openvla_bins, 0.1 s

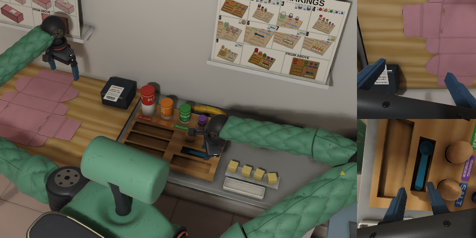R 106 127 1648, -18 48 86, -10 -88 47, 38. L -452 -187 1700, -1 68 73, -85 -39 35, 110. Camera 1359, 1 -68 -73

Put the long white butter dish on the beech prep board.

132 130 125 129 120 113 124 128 128 128 128 128 128 255
